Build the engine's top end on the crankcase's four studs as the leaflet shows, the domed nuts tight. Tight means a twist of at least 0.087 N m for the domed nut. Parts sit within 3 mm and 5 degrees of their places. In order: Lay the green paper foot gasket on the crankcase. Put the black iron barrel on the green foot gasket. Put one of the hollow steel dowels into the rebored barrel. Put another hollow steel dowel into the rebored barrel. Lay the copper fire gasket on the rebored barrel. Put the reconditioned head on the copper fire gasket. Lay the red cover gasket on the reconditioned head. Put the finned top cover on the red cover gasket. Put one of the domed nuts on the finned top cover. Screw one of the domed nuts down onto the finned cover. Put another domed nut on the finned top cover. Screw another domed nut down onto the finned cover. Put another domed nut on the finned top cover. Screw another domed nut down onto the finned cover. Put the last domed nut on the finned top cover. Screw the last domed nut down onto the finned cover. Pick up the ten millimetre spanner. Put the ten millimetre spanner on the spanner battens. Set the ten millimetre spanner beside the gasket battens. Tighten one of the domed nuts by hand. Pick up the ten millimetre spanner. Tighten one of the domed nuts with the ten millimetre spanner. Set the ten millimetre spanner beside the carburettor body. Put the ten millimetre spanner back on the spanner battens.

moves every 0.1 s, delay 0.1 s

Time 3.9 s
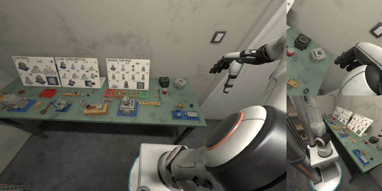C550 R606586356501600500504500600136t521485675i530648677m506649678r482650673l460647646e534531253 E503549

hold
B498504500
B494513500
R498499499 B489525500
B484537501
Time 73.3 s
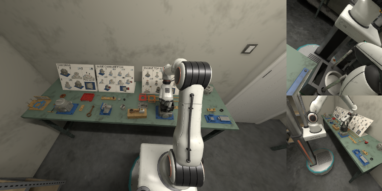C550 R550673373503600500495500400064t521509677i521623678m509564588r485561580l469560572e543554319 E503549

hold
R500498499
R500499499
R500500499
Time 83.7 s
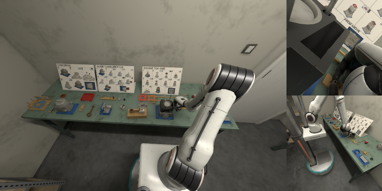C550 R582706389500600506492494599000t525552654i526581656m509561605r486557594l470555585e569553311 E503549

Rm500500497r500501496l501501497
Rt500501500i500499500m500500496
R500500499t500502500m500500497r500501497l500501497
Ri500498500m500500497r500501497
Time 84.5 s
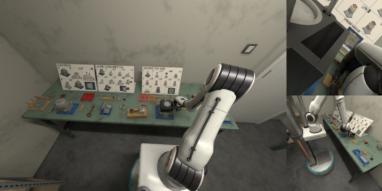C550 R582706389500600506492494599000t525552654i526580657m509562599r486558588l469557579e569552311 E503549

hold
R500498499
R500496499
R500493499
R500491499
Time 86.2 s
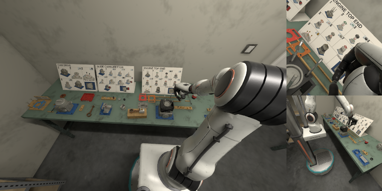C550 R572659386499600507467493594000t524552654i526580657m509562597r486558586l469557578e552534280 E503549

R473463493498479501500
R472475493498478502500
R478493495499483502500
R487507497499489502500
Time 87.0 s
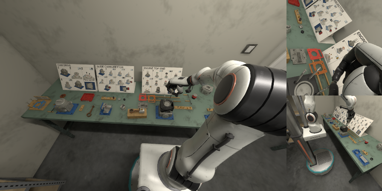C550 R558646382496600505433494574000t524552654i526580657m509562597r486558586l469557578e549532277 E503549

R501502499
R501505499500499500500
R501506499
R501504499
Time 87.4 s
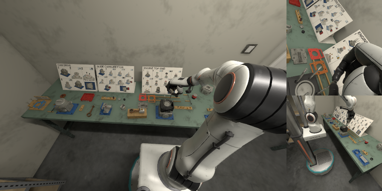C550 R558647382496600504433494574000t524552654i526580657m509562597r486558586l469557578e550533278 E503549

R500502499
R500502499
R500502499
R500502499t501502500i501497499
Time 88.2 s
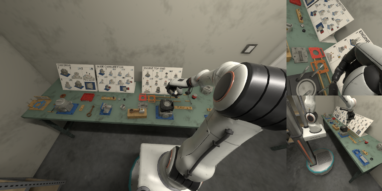C550 R558650382496600504433494574000t525552655i526579657m509562597r486558586l469557578e550533279 E503549

hold
hold
hold
R500503499
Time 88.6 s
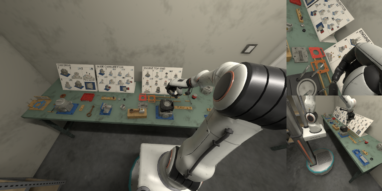C550 R558650382496600504433494574000t525552655i526579657m509562597r486558586l469557578e550533279 E503549

R499509499
R499514499
R500517499
R500519499
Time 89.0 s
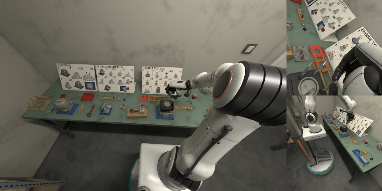C550 R558655382496600504433494574000t525552655i526579657m509562597r486558586l469557578e551534281 E503549

R500520499
R499519498
R500518498
R500516499
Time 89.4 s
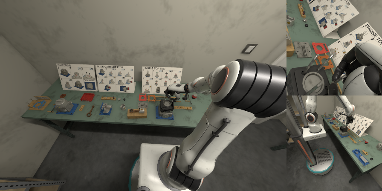C550 R558664382496600504433494574000t525552655i526579657m509562597r486558586l469557578e554535286 E503549

R500513499
R500509499
R500507499
hold
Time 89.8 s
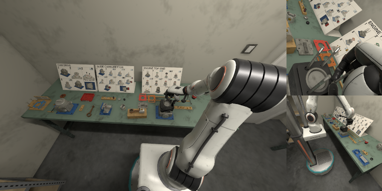C550 R558669382496600504433494574000t525552655i526579657m509562597r486558586l469557578e555537290 E503549

hold
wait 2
Rt500501499i500499499
Rt500500499i500499500
Rt500499500i500501500
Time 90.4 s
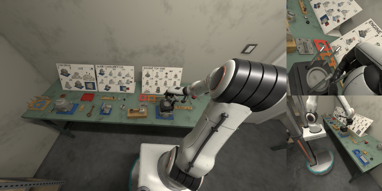C550 R558670382496600504433494574000t525552655i526579657m509562597r486558586l469557578e556537290 E503549

Rt500498500i500502500
Rt500497500i500503499
R500500499t500497500i499503500
Rt500496500i499505500m500500503r500500503l500500502
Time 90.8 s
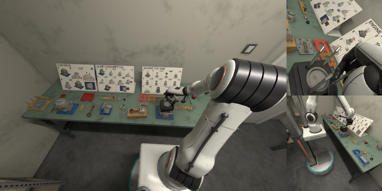C550 R558670382496600504433494574000t525550655i526581657m509562597r486558586l469557578e556537290 E503549

Rt500498500
Rm500500503l500500502
Rm499500503r500500503l501500502
Rm499500503l501500502
Rm500500503r500500503l500500502
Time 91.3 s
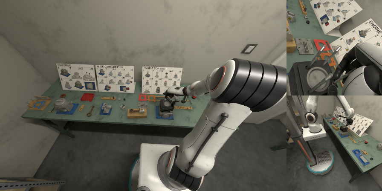C550 R558670382496600504433494574006t525547654i525586657m509562601r486558590l469557581e556537290 E503549

Rm500500503r500499502l500500502
Rr500499502l500499502
R500494499
R500486499l501499501
R500476499
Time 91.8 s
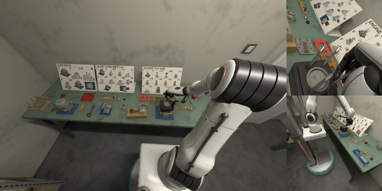C550 R558669382496600504433494574006t525547655i525587657m509561605r486557593l469556584e555537290 E503549

R500467499
R500462500
R500462500
R500466500
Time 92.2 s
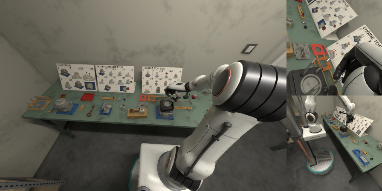C550 R558657382496600505433494574006t525547655i525587657m509561605r486557594l470555585e552534282 E503549

R500475499
R500485500
R500493500
hold
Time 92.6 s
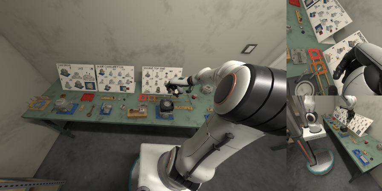C550 R558645382496600505433494574006t525547655i525587657m509561605r486557594l470555585e549532277 E503549

hold
hold
R508499506501503501500t500499500i500501500
R516501514502506502500
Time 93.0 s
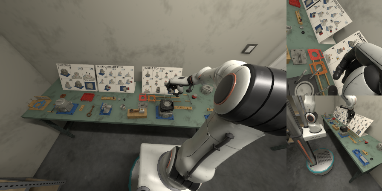C550 R558645382496600504433494574006t525547655i525587657m509561605r486557594l470555585e549532277 E503549

R525513519503508502500
R530527520503510501500
R533538516502511501500
R532542511502511500500
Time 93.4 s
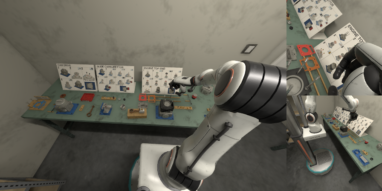C550 R567651390494599508442490581007t525546655i525588657m509561605r486557594l470555585e555535285 E503549

R530545505501511499500
R527546501500510498500
R525548498500509498500
R524549496500509498500
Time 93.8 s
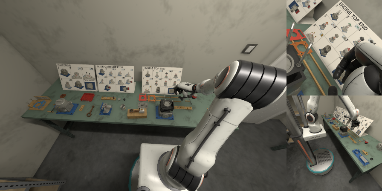C550 R580670394494599508455490589007t524546655i525588657m509561605r486557594l470555585e564541296 E503549

R521548494499508498500
R518545493498507497500
R512536494499505497500
R507525495500503498500
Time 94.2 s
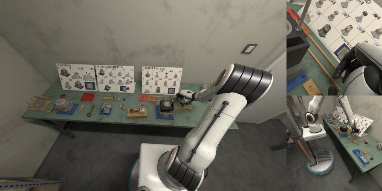C550 R590691392496600506466493594007t525546655i525588657m509561605r486557594l470555585e572550305 E503549

R503513496
R501503498
hold
hold
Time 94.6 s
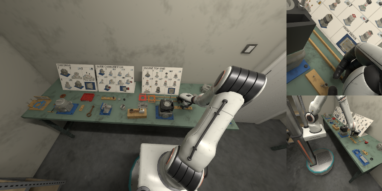C550 R592698391498600506468494595007t525546655i525588657m509561605r486557594l470555585e575553308 E503549

R496506498500501500500i500499499
R492513498500502500500t500503499i500497498m500500499r500500499l500500499
R493514498t500501500i500498500m500500501r499500500l501500500
R497511498t500502500i500498500m500501500l500500499
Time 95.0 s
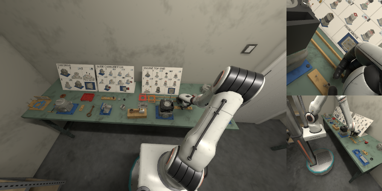C550 R590701391498600506469494595007t525546654i525587656m509561605r486557593l470555584e575554309 E503549

R500510498t500503499i500497499m500501497r500501497l500501497
R500509499t500500501i499500500m500501500r500500501l500500501
Rt500499500i500501500r500500501
Ri500501501l500500502
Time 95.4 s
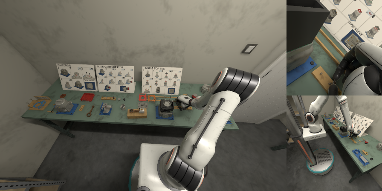C550 R590706390498600506470494595003t525549654i525585656m509562603r486557592l470556582e576557311 E503549

Rt500498501
R500500499m500500501
Rl501500500
hold
Rt499504501i500495500
hold
Rt500504501i501495500
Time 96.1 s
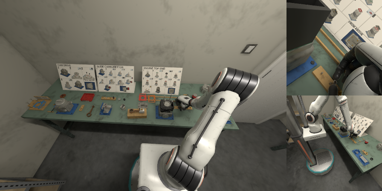C550 R590706391498600506470494595003t524550654i525585657m509562605r486557594l470556585e576557311 E503549

Rt500503500i500500499
Rt500503500
Rt500503500
Rt500503500
Rt500503500
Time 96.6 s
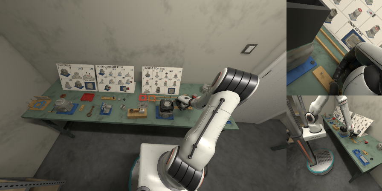C550 R590706391498600506470494595000t524554654i525585657m509562606r486557594l470556585e576557311 E503549

Rt500499500i500498499m500500499
Rm500500497r500500497l500500498
Rm500500496r500501496l500500497
Rm500500496l500500497
Rr500501498l501500498
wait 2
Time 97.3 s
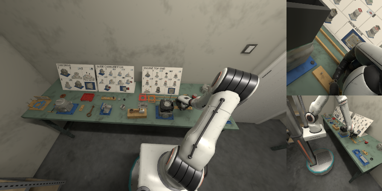C550 R590706391498600506470494595000t524554654i525584657m509562601r486558590l470556581e576557311 E503549

R499499499t501500500m500500498r500500498l500501499
R499498499t501501500i501498499l500501498
Rm500500497r500501497
hold
Rl501500499
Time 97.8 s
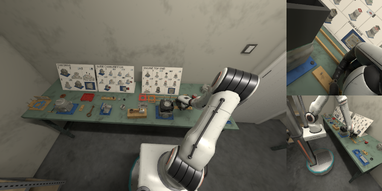C550 R590706390498600506470494595000t524554654i526584657m509562598r486558587l470557579e576557311 E503549

Rm500500499
Ri500498499
R500498499
R500496499
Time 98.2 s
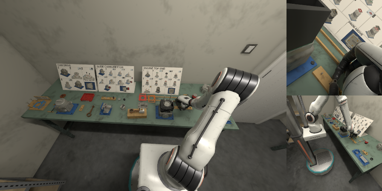C550 R590706390498600506470494595000t524554654i526583656m509562597r486559587l470557578e576557311 E503549

R500495499i500499500
R500496499
hold
hold
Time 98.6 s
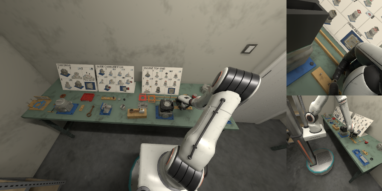C550 R590705390498600506470494595000t525554654i526583656m509562597r486559587l470557578e576556311 E503549

hold
R499498500t500502499i500498499m500500499r500500499l500500499
R499497500r500500498
R500496499m500500498l500501498
R500497499r499501498
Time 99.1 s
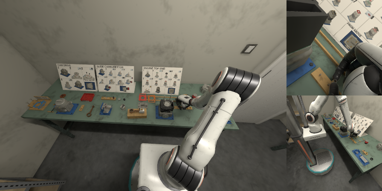C550 R590704391498600506470494595000t524554654i526583656m509562596r486558585l470557578e576556310 E503549

R500498499
Rm500500499
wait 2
R499492499
R499484499
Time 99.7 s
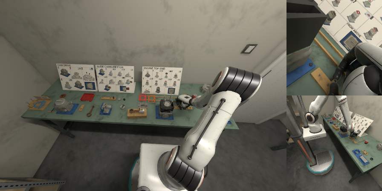C550 R590704390498600506470494595000t524555654i526583656m509562594r486559584l469558576e575555310 E503549

R500472499
R500463499
R500453500
R499447500
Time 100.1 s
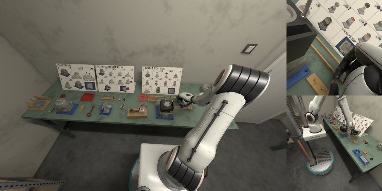C550 R590693390498600506470493595000t524555654i526583656m509562594r486559584l469558576e571549304 E503549

R499444499499501500500
R498443498499503500500
R494446497499510500500
R489451495499518501500
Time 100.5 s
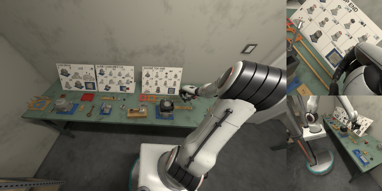C550 R590670390499600507472493596000t524555654i526583656m509562594r486559584l469558576e562539291 E503549

R487461494500520500500
R487471494499519500500
R489480495499517500500
R491484496500515500500
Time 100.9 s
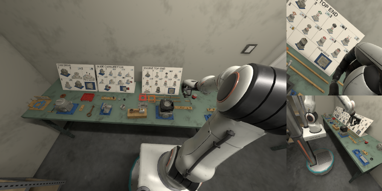C550 R585653388500600506499494600000t524555654i526583656m509562594r486559584l469558576e550532276 E503549

R492489496500512499500
R493490497499511499500
R494492497499510500500
R495493498500509500500t499502499
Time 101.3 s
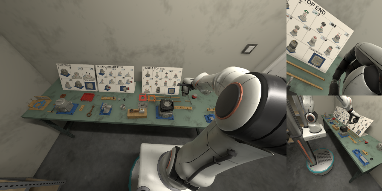C550 R581647386501600506519494598000t524555654i526583656m509562594r486559584l469558576e545531269 E503549

R495494498500508500500
R494495497499508500500
R494495497499508500500
R495495497500509500500
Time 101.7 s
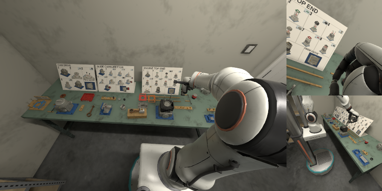C550 R579645386502600506532494595000t523555654i526583656m509562594r486559584l469558576e543530265 E503549

R495495497500510500500
R494494497500511499500
R492494496500513499500
R490495495499516500500
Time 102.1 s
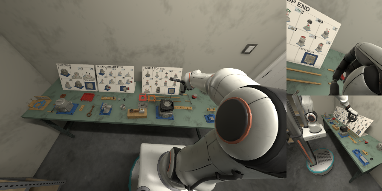C550 R577643384503600506545494589000t523555654i526583656m509562594r486559584l469558576e542530262 E503549

R487497494499521500500
R485498494499525499500
R482499493500530499500
R479500492499536500500
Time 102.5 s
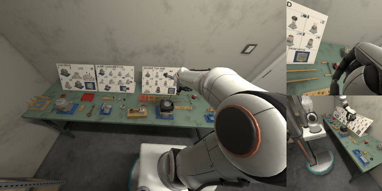C550 R571641382504600505570494571000t523555654i526583656m509562594r486559584l469558576e541530261 E503549

R477502490499539500500
R476503490498540500500
R474504489498542500500
R473505488498544501500
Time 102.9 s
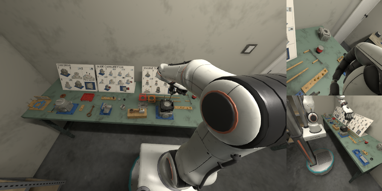C550 R562641378506600504597493522000t523555654i526583656m509562594r486559584l469558576e539531273 E503549

R473506487498545501500
R473506487497545501500
R473506488497543502500
R476507489498540502500
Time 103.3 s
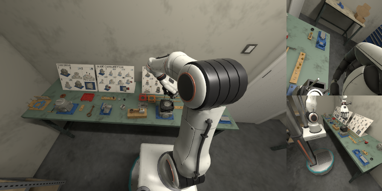C550 R551643373507600499590493457000t523555654i526583656m509562594r486559584l469558576e534537292 E503549

R481507490499533502500
R486506492499524502500
R491503495499515502500
hold
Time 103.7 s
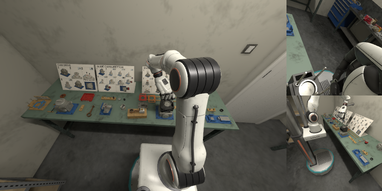C550 R543645369506600496559494419000t523555654i526583656m509562594r486559584l469558576e533542302 E503549

R499500498499501502500
R500500498
hold
hold
